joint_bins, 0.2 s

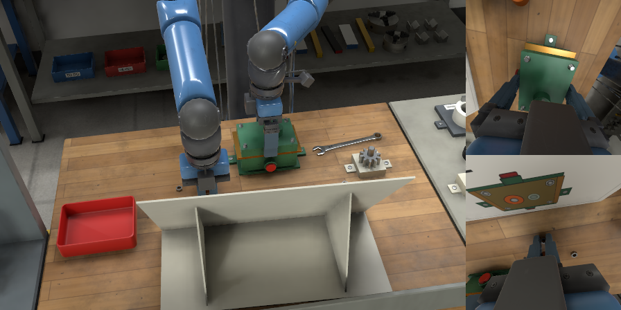R joints -10 42 33 0 -75 4, 638 -117 15, 0 0 -100, 11 -99 0, 12. L joints -25 19 82 0 -101 -59, 504 15 69, 0 0 -100, -99 -11 0, 94. Torso joints 818. Base. Camera 1353 -45 839, -72 -1 -70, 2 100 -4

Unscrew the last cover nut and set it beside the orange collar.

128 127 131 128 127 128 60 128 128 127 128 128 128 146 128 128 128 128
